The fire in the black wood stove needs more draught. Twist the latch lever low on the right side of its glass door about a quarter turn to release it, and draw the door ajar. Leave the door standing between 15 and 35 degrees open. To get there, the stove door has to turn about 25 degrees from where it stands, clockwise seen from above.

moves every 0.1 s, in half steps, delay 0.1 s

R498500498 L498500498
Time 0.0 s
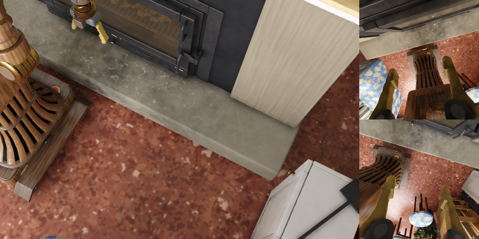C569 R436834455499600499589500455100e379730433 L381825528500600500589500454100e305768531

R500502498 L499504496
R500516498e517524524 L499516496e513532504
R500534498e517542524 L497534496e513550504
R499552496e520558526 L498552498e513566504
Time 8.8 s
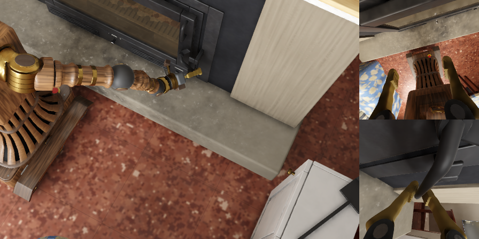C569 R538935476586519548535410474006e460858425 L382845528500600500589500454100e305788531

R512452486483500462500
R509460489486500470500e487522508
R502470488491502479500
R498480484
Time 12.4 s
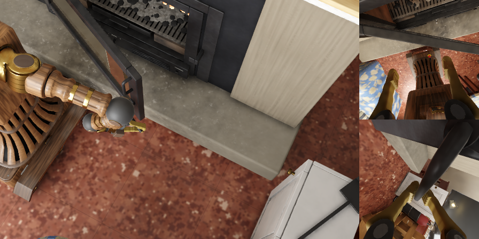C569 R480931407588547509546412510003e463839385 L382845528500600500589500454100e305788531

hold
hold
R500498498500500500529
hold
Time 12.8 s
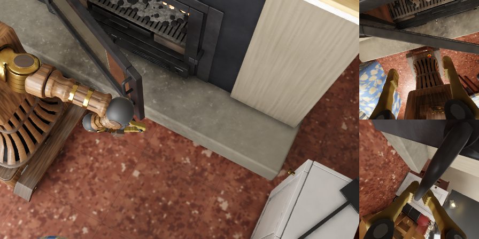C569 R480931407588547509546412510009e463839385 L382845528500600500589500454100e305788531

R498500500
hold
R497500494500500500540
R499500474498500500540
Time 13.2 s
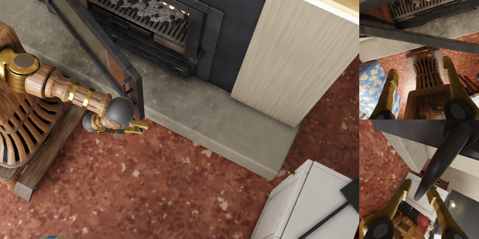C569 R480931407588547509546412510045e463839385 L382845528500600500589500454100e305788531

R501502449498500500540
R508510420498500500536
R513516401
R515520403
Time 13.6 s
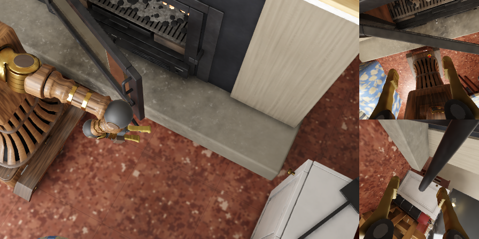C569 R482933396588547508546412511099e461838381 L381845528500600500589500454100e305788531

R515520413
R513516432
R509512448
R505508463
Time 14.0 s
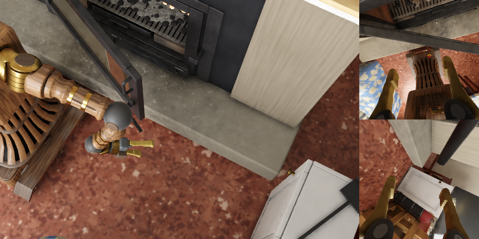C569 R484935384588547509546412511099e461839381 L382845528500600500589500454100e305788531

R503506475
R500504486
hold
R499500496
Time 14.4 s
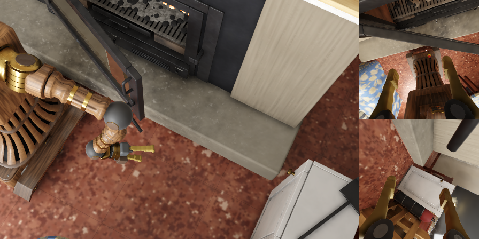C569 R484936381588547508546412511099e461840381 L382845528500600500589500454100e305788531

hold
hold
hold
hold
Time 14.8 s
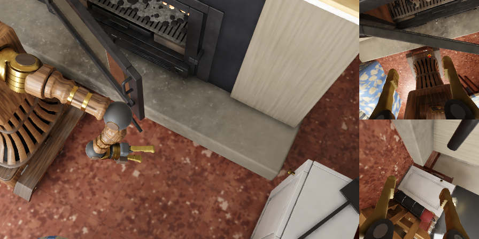C569 R485936381588547508546412511099e461840381 L381845528500600500589500454100e305788531

hold
R498502498
hold
hold
hold
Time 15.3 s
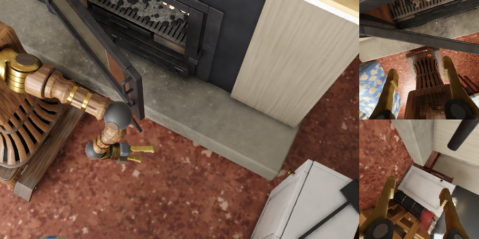C569 R484936381588547508546412511099e461840382 L382845528500600500589500454100e305788531

hold
hold
hold
hold
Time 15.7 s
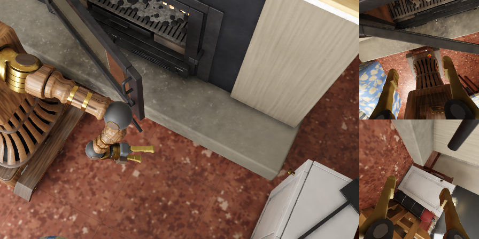C569 R484936381588547508546412511099e461840382 L382845528500600500589500454100e305788531

hold
hold
hold
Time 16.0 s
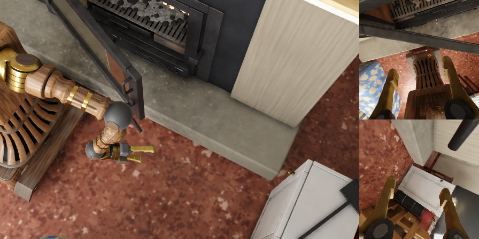C569 R484936381588547508546412511099e461840382 L382845528500600500589500454100e305788531

hold
hold
hold
hold
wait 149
done
